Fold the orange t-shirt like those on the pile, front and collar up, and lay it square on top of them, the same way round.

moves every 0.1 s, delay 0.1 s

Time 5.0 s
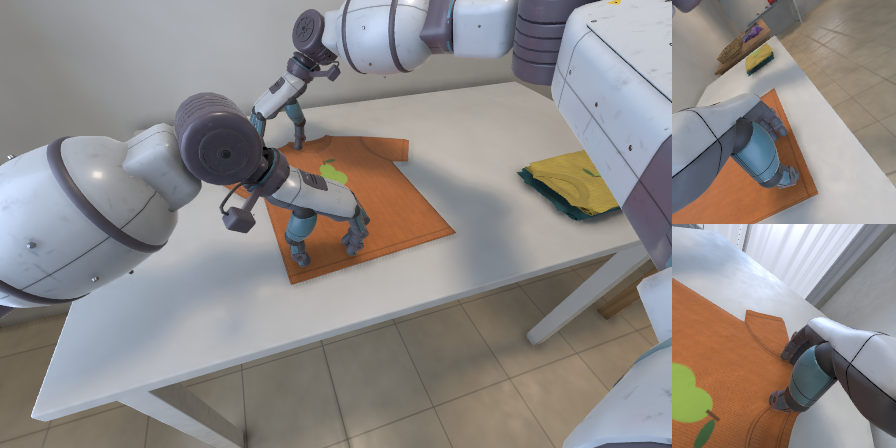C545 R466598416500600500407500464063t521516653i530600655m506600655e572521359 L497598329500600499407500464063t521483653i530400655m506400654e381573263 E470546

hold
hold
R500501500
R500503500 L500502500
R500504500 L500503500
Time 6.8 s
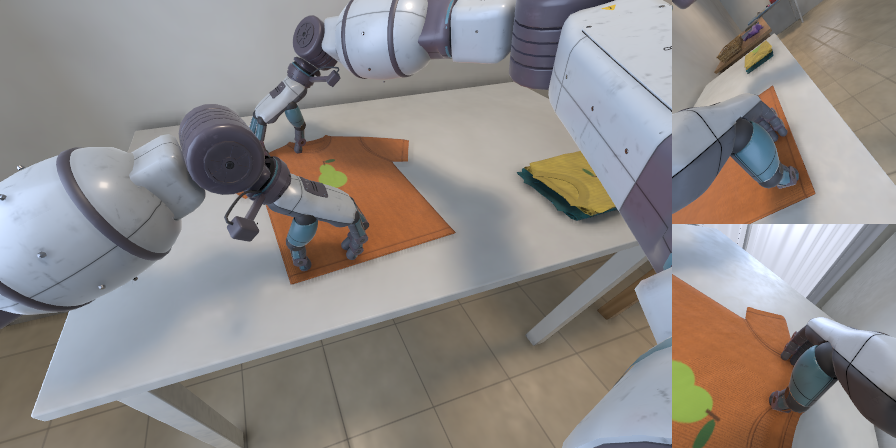C545 R466600416500600501407500464063t521516653i530600654m506600654e572523359 L497601330500600499407500463063t521483653i530400655m506400654e381575263 E470546

L499503501
L500504500t500501500
Rm500500501 Lm500499500
Lm500499500
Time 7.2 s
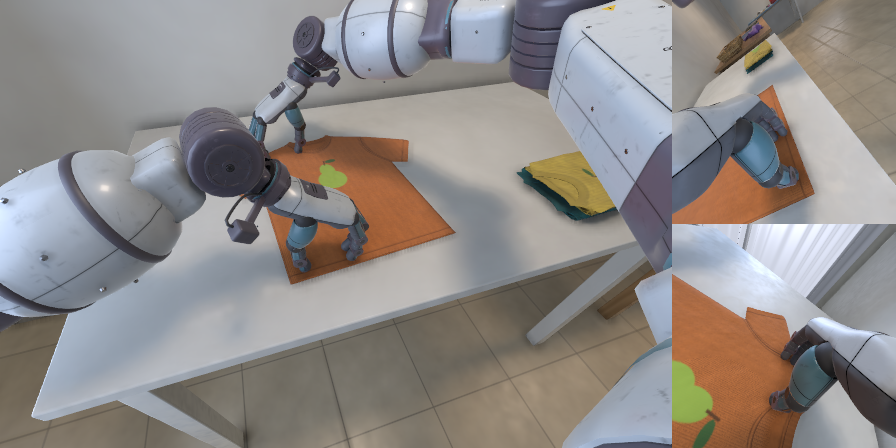C545 R466600416500600501407500464064t521516653i530600654m505600654e572523360 L497602330501600500407500463063t521484653i530400655m506400654e381576263 E470546

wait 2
Li501499500
Ri500501501m501501501 Lt500501500
Ri499501501m501501500
hold
R500505501
R500505501i500501500 Lt500502500
Lm500499501
Ri500501499
Rt500502500i500498499m500498500 Lt500498500i500502500m500501500
Rt500505500i500497500m500499500 Lt501495500i500503500
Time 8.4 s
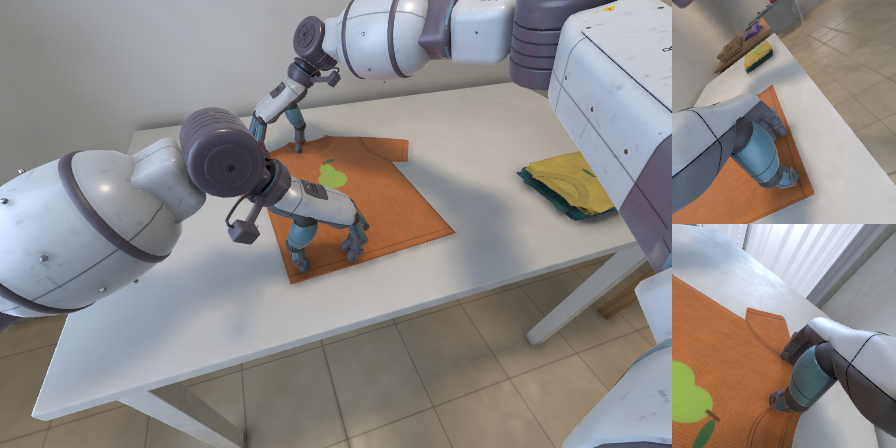C545 R466600416499600500407500464064t521516653i530600655m506600654e572523360 L497602330501600500407500463064t521484653i530400655m506400655e381576263 E470546

Rt501512499i500492500m500497500 Lt501488499i500507499m500504499
Rt501519498i500488499m500494499 Lt501482498i500511499m500506499
R501504501t501521497i500486498m500492499 L500503501t501480497i500513498m500508499
Ri500489498m500492499 Lt501485498i500511499m500508500
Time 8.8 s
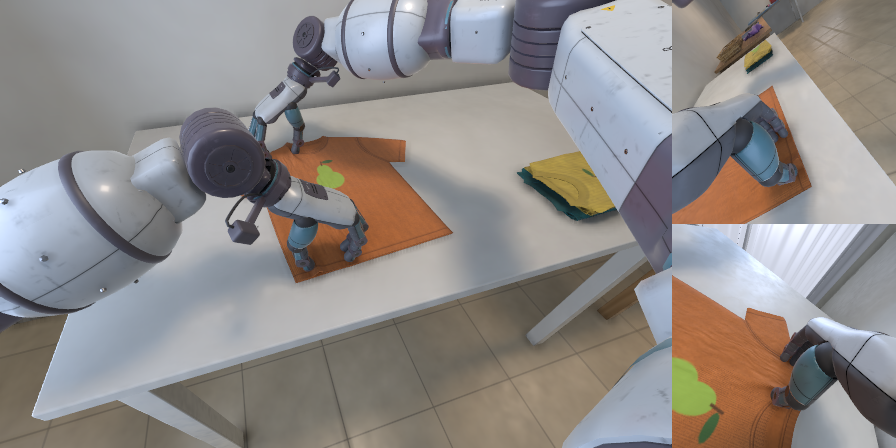C545 R466600416500600501407500464048t522526653i530593654m506597654e572523360 L497602329500600500407500463049t522474652i530407654m506404654e381576263 E470546

Rt500506499i500494499 L500503501t500494499m500506500
R500504500t500497501i500500501m499498501 Lt500501501i500502501m500504501
Rt499488502i500506501m499502501 L499503500t500504502m500503501
Rt499485503i500509502m500504502
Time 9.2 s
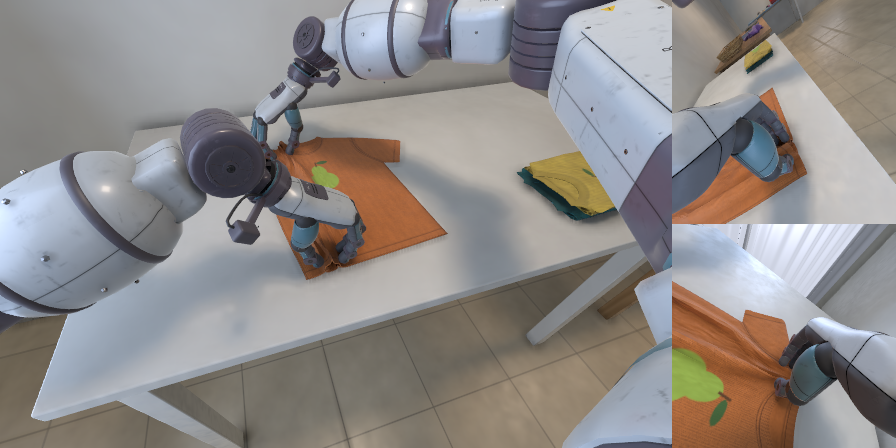C545 R466601416500600500407500464027t522539651i530584653m506589653e572523360 L497602330501600500407501463027t522461651i530417653m506412653e381576262 E470546

Rt499487502i500509502 L499504500t500503501m500502500
Rt500489501i500508501m500504501 Lm500502500
Rt500492500
R500505501t500494500i500505500m500503500 Lt500503501
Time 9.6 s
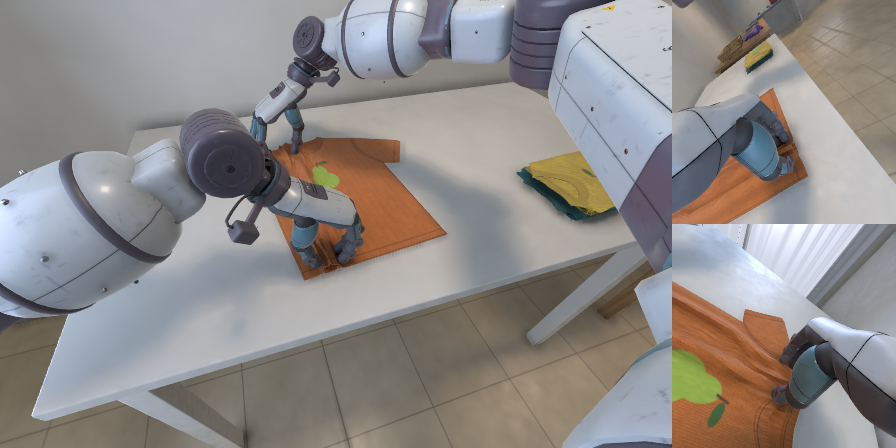C545 R466600416500600501407500464045t521525653i530591655m506591654e572523360 L497602330501600500407501463028t522464652i530417654m506414654e381576262 E470546

Rt500501500i500500501m500499500 Lt500504501
Rt500508500i500497500 Lt500506501i500498501m500498501
Rt501516498i500492499m500496499 Lt500508501i500495501m500495501
Rt501522496i500487498m500494499 Lt500510501i500493501m500494501
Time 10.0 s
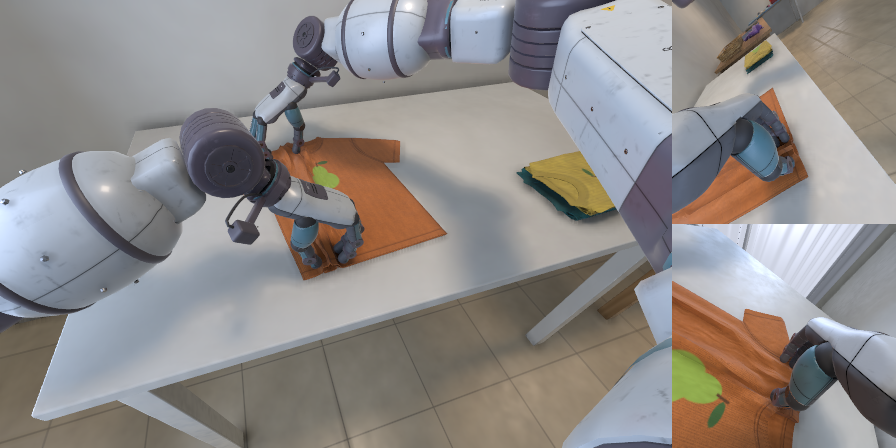C545 R466600416500600501407500464051t521521653i530593655m506592654e572523360 L497602330501600500407501463028t522464652i530416654m506415654e381576263 E470546

R501504501i500489498m500494499 L500504500i500493500m500494500
Rt500506499i500495499 Lt500508500i500493500
R501504501t500498501i500499500m500497500 L500503501m500496500
Rt500495502i500501501m500499501 Lt500506501i500496501
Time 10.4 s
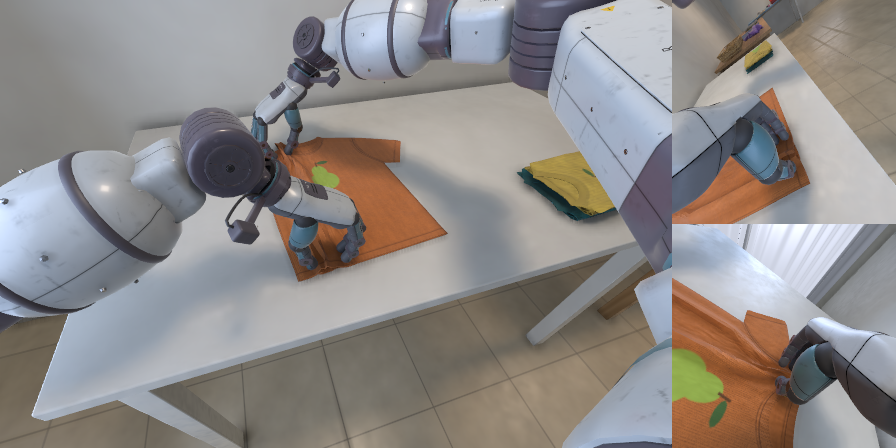C545 R466601416500600500407500464020t522542650i530581653m506585653e572523360 L497602329501600500407500463042t521472653i530410654m506410654e381576263 E470546

Rt500495502i500502501 L499504500
Rt499495501i500502501 Lt501500500
Rt499496501m500499501 L500504500t501494499i500502499m500501500
R500505501i500502501 Lt501491499i500505499m500503500
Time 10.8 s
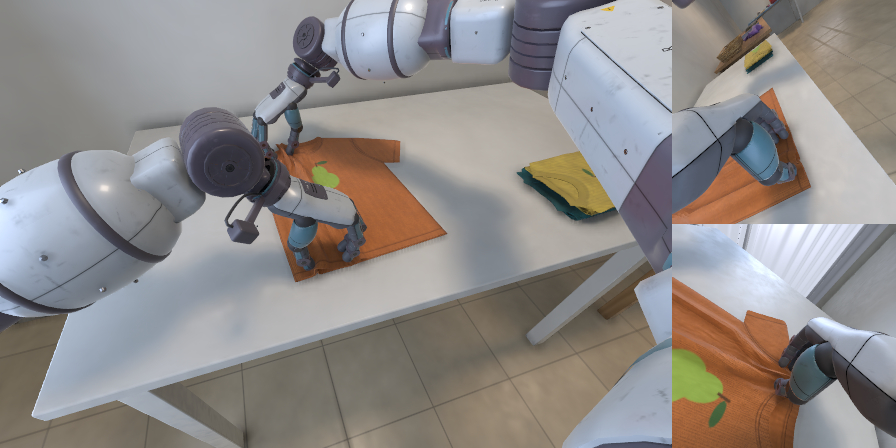C545 R466601416500600501407500464024t522539652i530581653m506584653e572523360 L497602330501600500407500463048t521476653i530408655m506407654e381576263 E470546

Rt500497501m500500501 Lt501487498i500508499m500504499
Rt500496501i500503501m500502501 L500503501t502481496i500512498m500507499
R501505501t500493501i500505501m500504501 Lt502482496i500512498m500507499
Rt500492501i500506501m500505501 L500503501t501491498i500507499
